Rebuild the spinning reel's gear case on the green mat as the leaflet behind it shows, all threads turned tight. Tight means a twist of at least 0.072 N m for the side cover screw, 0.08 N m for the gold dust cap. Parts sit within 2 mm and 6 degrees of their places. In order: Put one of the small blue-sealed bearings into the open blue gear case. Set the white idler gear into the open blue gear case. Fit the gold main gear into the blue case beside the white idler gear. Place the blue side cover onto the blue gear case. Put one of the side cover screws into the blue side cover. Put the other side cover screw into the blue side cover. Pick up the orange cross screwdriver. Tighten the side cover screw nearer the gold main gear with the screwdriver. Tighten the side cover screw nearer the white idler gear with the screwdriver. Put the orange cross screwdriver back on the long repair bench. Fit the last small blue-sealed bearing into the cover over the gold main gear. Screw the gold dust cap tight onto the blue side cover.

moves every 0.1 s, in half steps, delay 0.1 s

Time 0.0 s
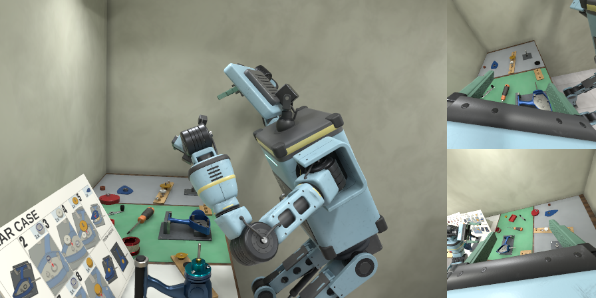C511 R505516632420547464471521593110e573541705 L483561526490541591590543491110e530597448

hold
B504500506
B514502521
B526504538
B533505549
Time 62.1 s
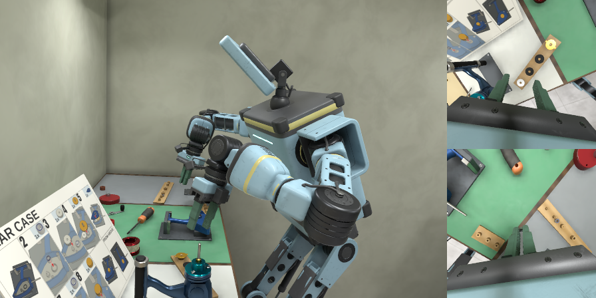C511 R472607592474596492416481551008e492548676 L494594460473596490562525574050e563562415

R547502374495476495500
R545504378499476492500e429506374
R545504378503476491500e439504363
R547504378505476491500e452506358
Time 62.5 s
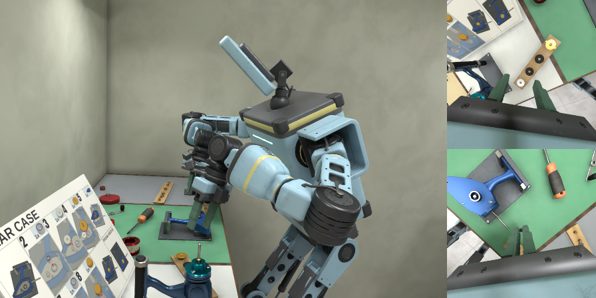C511 R481608568479597487408485537008e473550650 L493594460472596490562525574050e563562415

R550508379508476488500e468508353
R550508381511478484500e484508353
R549510386513478483500e499510356
R543510399514480485500
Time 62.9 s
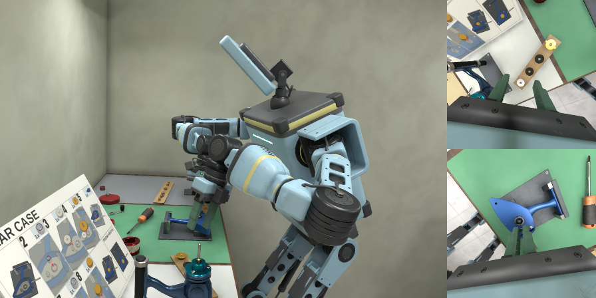C511 R493609539492599493402493518008e465551617 L493594460472596490562526574050e563562415

R537512420510484488500
R520522452505490493500
R507532482502496498500
R502524498
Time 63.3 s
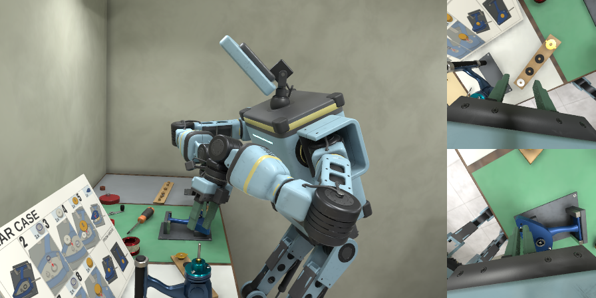C511 R499614524499600500400499507008e468554595 L494594460472596490562525574050e563562415

R500508500
R500500500500500500500
hold
R498500500
hold
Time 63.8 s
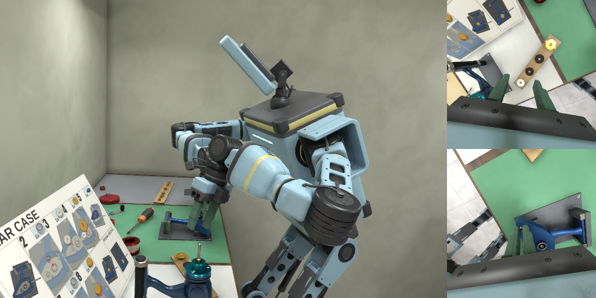C511 R499616524499600500400499507008e468556595 L494594460472596490562525574050e563562415

hold
hold
R500506502500506500500
R499514504500514500500
R498514502500516500500
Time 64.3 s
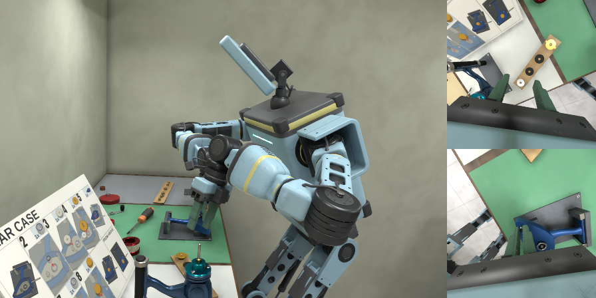C511 R499616524499600500400499508008e468556595 L494594460472596490562525574050e563562415

R498510500500518500500
R500508500500516500500
R500506500500512500500
R496502501501506504500
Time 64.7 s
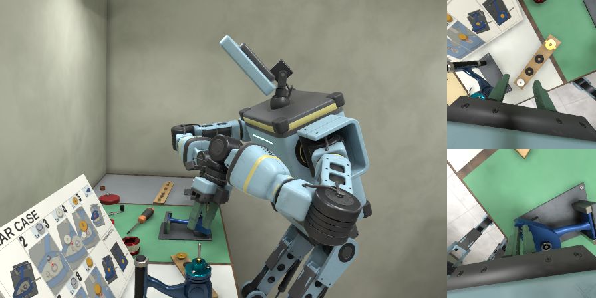C511 R499619524501600500402501522008e468559596 L494594460472596490562525574050e563562415

R496502501
hold
hold
R500500500500500500500
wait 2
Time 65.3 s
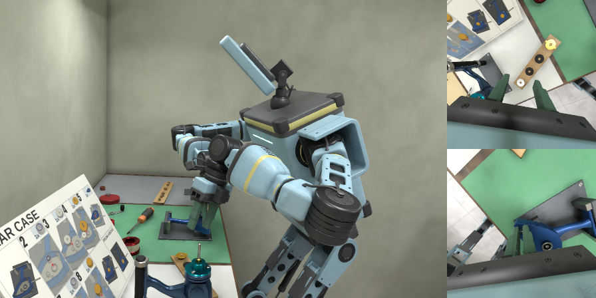C511 R499619524500600500403500524008e469559595 L494594460472596490562525574050e563562415

hold
R498500500500500500510
hold
R500500500
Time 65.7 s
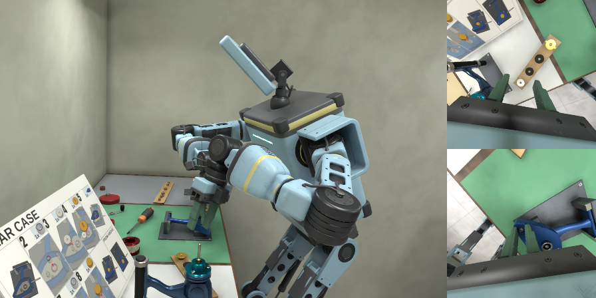C511 R499619524500600500403500524018e469559596 L493594460472596490562525574050e563562415

hold
R500490500
R496462501498500502500
R475444508491500508522
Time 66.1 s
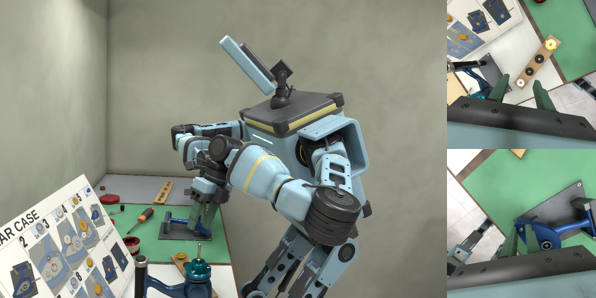C511 R499617524500600500403500524018e468558596 L493594460472596490562525574050e563562415

R431452522477498520500
R393468535469498530522
R376482546474500527500
R375492551485500521500
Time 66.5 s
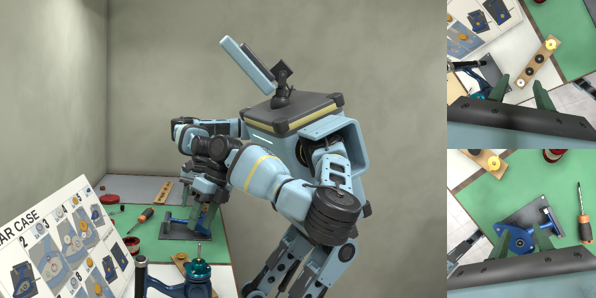C511 R482608530484597482404489524048e466552610 L493594460472596490562525574050e564562415

R377500552496498513500e505488584
R380510554
R384522553503498493500
R397536549503498481500
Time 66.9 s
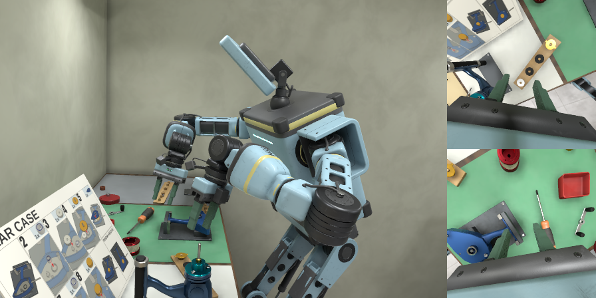C511 R455609541478595479404483524048e466551629 L494594460472596490562525574050e564562415

R416544541500496476500
R439548531498496478500
R468544516500498488500
R491534504
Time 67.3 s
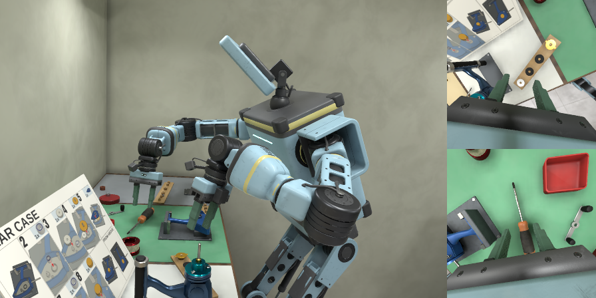C511 R438618549495598479402499522048e468556633 L493594460472596490562525574050e563562415

R500518500
R500506500
R500500500
hold
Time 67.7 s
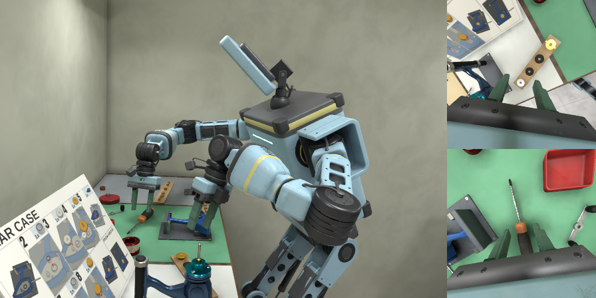C511 R438622549495598479402499521048e468558633 L494594460472596490562525574050e563562415

hold
R500500502
R501500504
hold
hold
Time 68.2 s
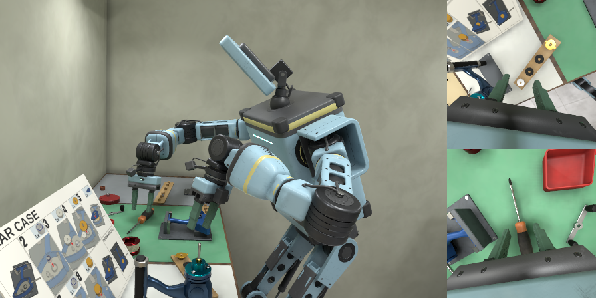C511 R438622550495598479402499521048e468558633 L493594460472596490562525574050e563562415

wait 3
R502518500
R504536497
R502540498
R502536498
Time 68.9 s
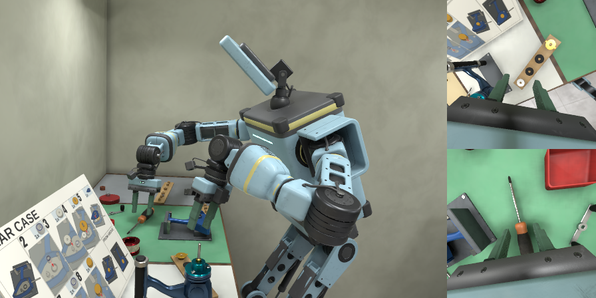C511 R438626550495598479402499521048e468560633 L494594460472596490562525574050e563562415

R500526500
R500520502
R500510500
hold
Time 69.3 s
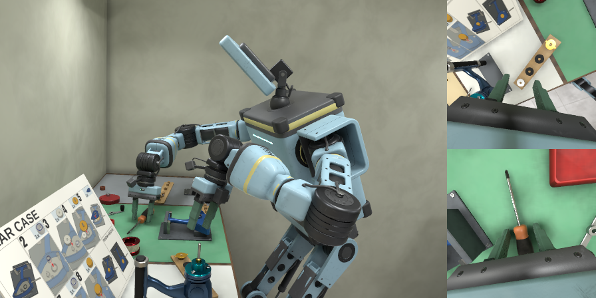C511 R438632550495598479402499521048e469563632 L493594460472596490562525574050e563562415

hold
R500498500500500500460
R500500500500500500460
R500500500500500500461
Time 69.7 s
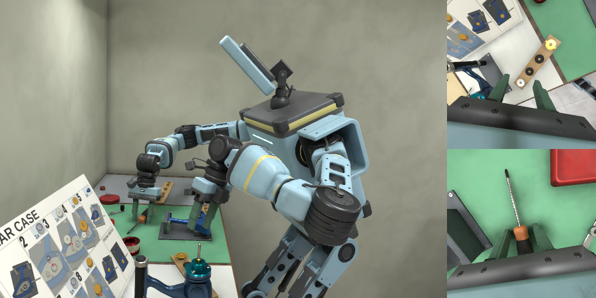C511 R438632549495598479402499521047e469563632 L493594460472596490562525574050e563562415

hold
hold
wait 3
R500470500e497480505
R502438498500504498500e495464507
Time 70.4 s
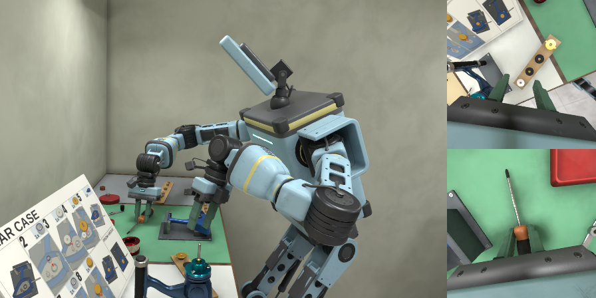C511 R438632549495598479402499521026e469563632 L494594460472596490562525574050e563562415

R507412495497524494500e495458509
R517404491494546489500 L500498502
R524416486493562485500 L497488507500502500500
R525438483495570481500 L493472516502506500503
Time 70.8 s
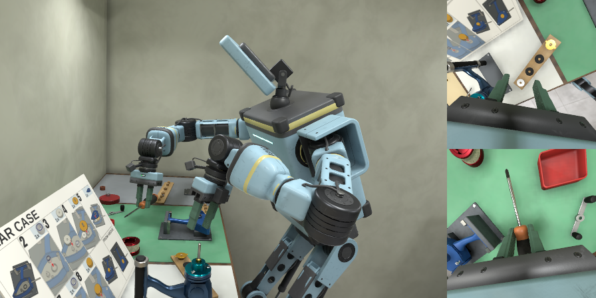C511 R440615548495597478408504539026e468555634 L493594460472596490562525574050e563562415

R527456483494572479500 L488458524504510499500
R528464485494572479500 L485446531506514499500
R528472485494572477500 L480440538508516499500e459468509
R527478483493572475500 L478438547508520499503e453460512
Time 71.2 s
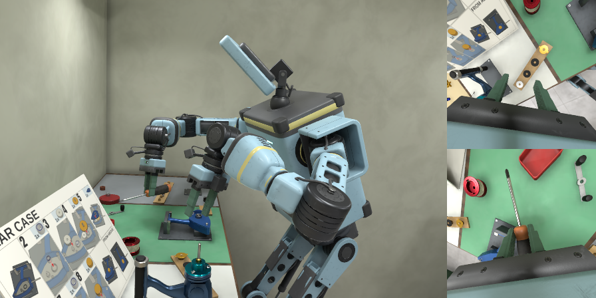C511 R446604545496597476443518580026e467551633 L491585465472596495568523570053e557560417

R527482483493572475500 L475442555510524500500e449472519
R527486483493572473500e500496500 L471450564513528502500e451474519
R527488483493570473500e500496502 L469458568515530503500e457472520
R527488483493570471500 L468460573521530502500e457484522
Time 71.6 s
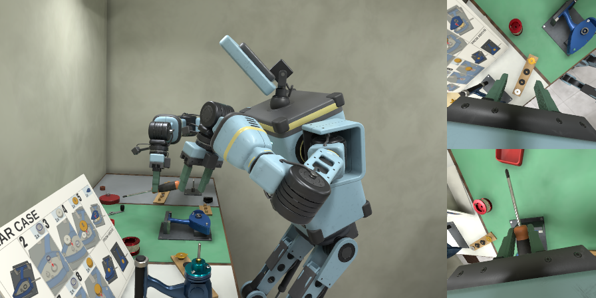C511 R452600541501596472498528596026e467551633 L486572477473596507579518558056e546553420

R527488483492570469500 L472462570529530503500e467502520
R527490483492568467500 L475462563537528504500
R527488481490566465500 L479460554541524503500
R529492483491564461500 L484468549541520503500
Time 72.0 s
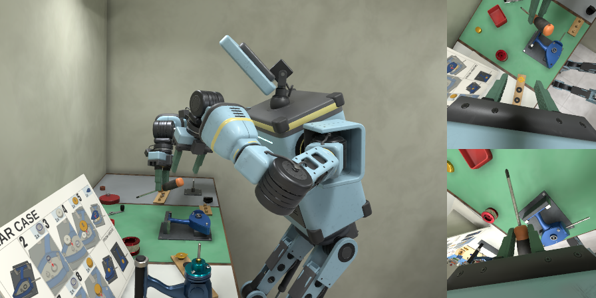C511 R459597537505593464553528580026e467551634 L479563493475591533590510541056e539552425

R527486481488562457500 L484480549539516501500
R526482477488558457500 L484494548531514501500
R525470467490546465500 L487512541518508501500
R523456457492534475500 L491524530
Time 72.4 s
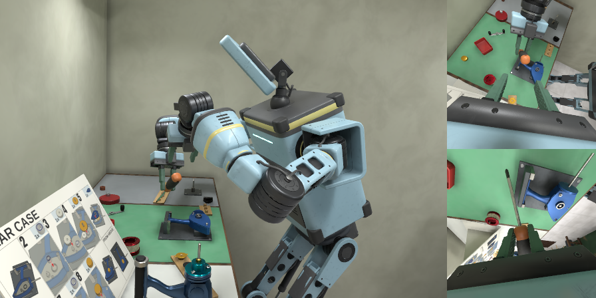C511 R465594533514587453589510544026e468555636 L476559504481578560595501530056e536558428

R519456460496518487500 L496526521
R513464471 L497518515
R503480485 L497510509
hold
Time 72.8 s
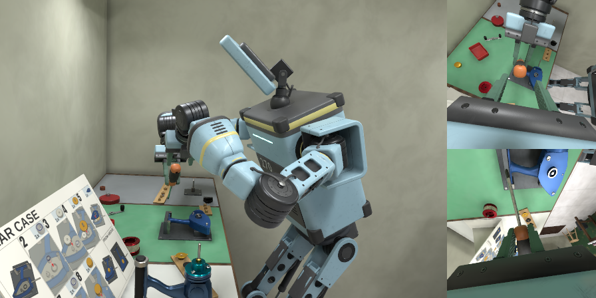C511 R469586525516583447596500529026e467553630 L474563509481575563596500529056e534561430

R500500500
hold
hold
L490512514
L483526527500500502495
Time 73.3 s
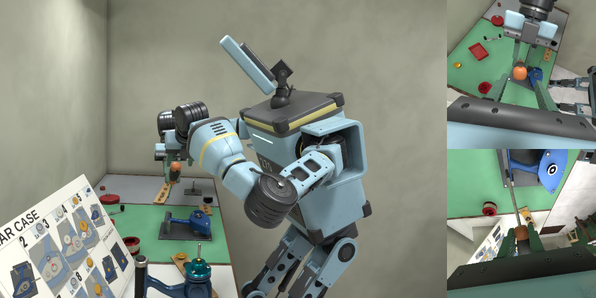C511 R469585524516583447596500529026e467552630 L474564509481576563596500529056e534562430

L482536536
L484538535500498500492
L488540535
L489540532500500502497
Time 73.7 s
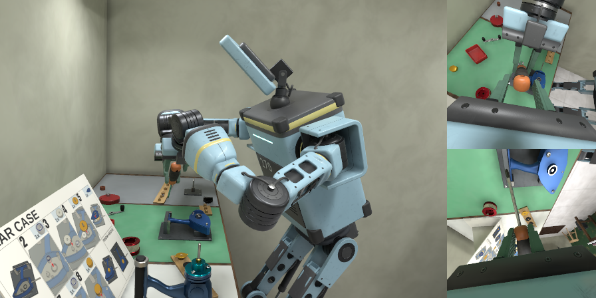C511 R469585524516583447596500529026e467552630 L471571516480575563596500530047e530565434

L493534528
L494524521
L498512511
L498504502
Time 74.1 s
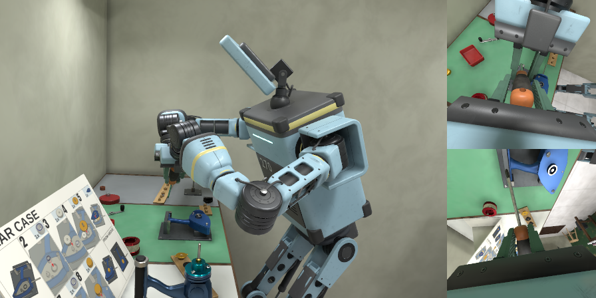C511 R469585524516583447596501529026e467552630 L469578523480575563596501530044e528569437

L500500500
L500500500500500500460
L500500500500500500460
L500500500500500500460
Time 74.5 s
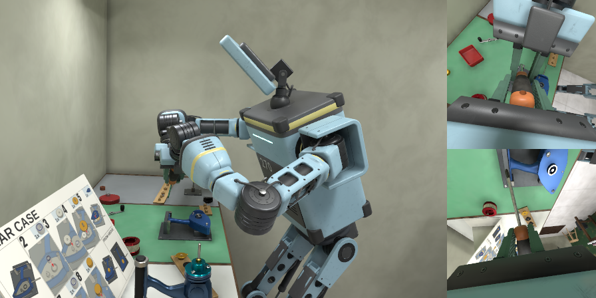C511 R469585524516583447596501529026e467552630 L468579523480575563595501530043e528569438

L500498500500500500467
hold
hold
L500500500
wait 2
R500500500500500500522
hold
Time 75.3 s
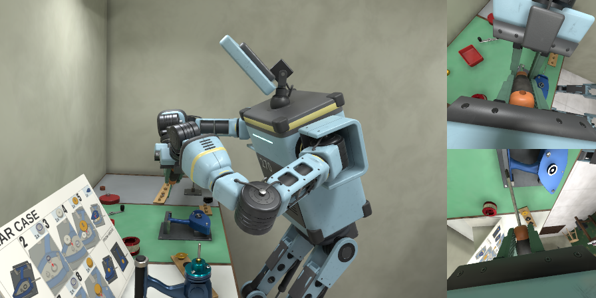C511 R469585524516583447596501529026e467552630 L469579523480575563596501530032e528569438

hold
hold
hold
hold
R497488509
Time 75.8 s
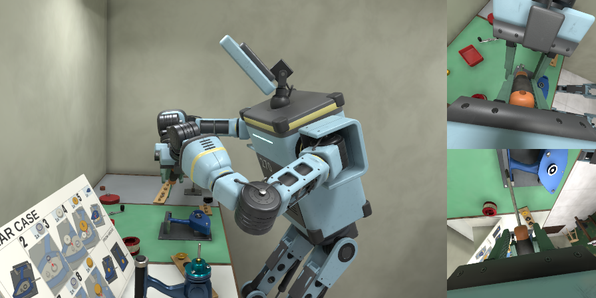C511 R469585524516583447596501529048e467552630 L469579523480575563596501530032e528569438

R494468521
R488454547e507474539
R479456577e516476568
R471472599
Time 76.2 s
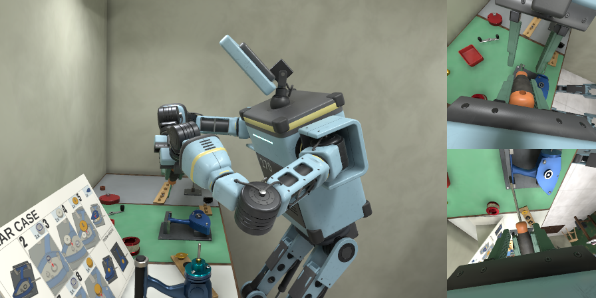C511 R467578532515583447596501529048e468549635 L469579523480575563596501530032e528569438

R467492611
R466506616 L500498502497490492500
R466508616 L505498507491474481500
R468510615 L513496514482458469500
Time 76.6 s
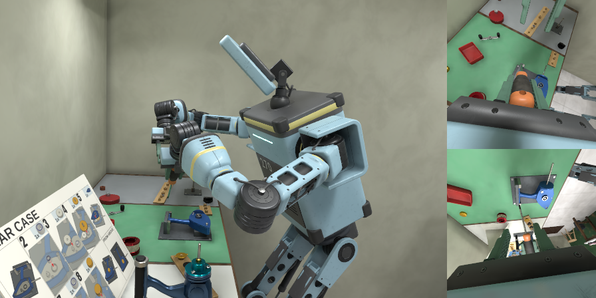C511 R460576556516583447596500529048e475549654 L469579523479577560593497535032e528569438

R468508615 L516494520478442457500
R469508609 L518492521477428453500
R470508597 L520494523480420455500
R477506577 L521494525484416458500e459454546
